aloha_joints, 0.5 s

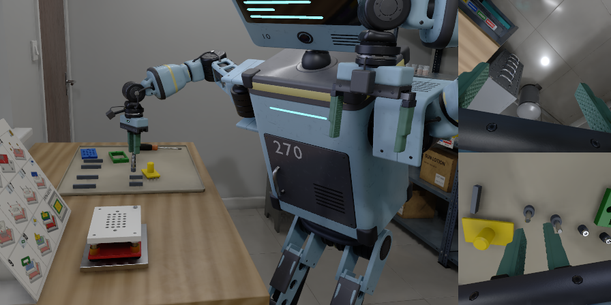R joints 86 121 -83 103 -80 71 -19, 194 -671 82, 1 1 -100, 1 -100 -1, 23. L joints 10 128 43 122 -45 89 -129, 332 277 337, 0 0 -100, 0 100 0, 110. Torso joints 441. Base. Camera 994 616 491, -68 -68 -26, -72 70 5
[0.181, 2.233, 0.746, 2.137, -0.788, 1.559, -2.255, 1.00, 1.499, 2.112, -1.455, 1.805, -1.388, 1.231, -0.333, 0.21, 0.441, 0.000, 0.000, 0.000]

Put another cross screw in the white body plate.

[0.180, 2.234, 0.745, 2.137, -0.789, 1.558, -2.255, 1.00, 1.580, 2.068, -1.569, 1.366, -1.318, 1.290, -1.212, 0.21, 0.442, 0.000, 0.000, 0.000]
